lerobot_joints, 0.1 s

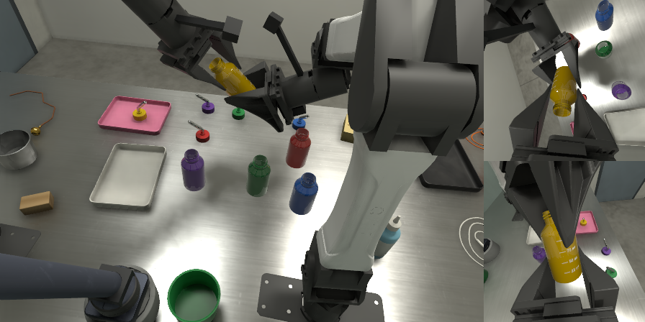R joints 6 7 113 52 28 91, 349 -95 179, -4 89 -46, 99 10 11, 43. L joints 48 13 80 52 86 104, 337 -90 218, 33 -47 -82, -72 44 -54, 44. Camera -131 -181 527, 66 8 -74, 17 -98 4
{"right_j1.pos": 6.4, "right_j2.pos": 7.4, "right_j3.pos": 113.5, "right_j4.pos": 52.2, "right_j5.pos": 27.8, "right_j6.pos": 90.8, "right_grip.pos": 57, "left_j1.pos": 48.1, "left_j2.pos": 13.2, "left_j3.pos": 79.8, "left_j4.pos": 52.0, "left_j5.pos": 86.2, "left_j6.pos": 104.1, "left_grip.pos": 58}

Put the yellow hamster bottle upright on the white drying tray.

{"right_j1.pos": 6.4, "right_j2.pos": 7.3, "right_j3.pos": 113.6, "right_j4.pos": 52.0, "right_j5.pos": 27.8, "right_j6.pos": 90.8, "right_grip.pos": 78, "left_j1.pos": 48.1, "left_j2.pos": 13.2, "left_j3.pos": 79.8, "left_j4.pos": 52.0, "left_j5.pos": 86.2, "left_j6.pos": 104.1, "left_grip.pos": 52}
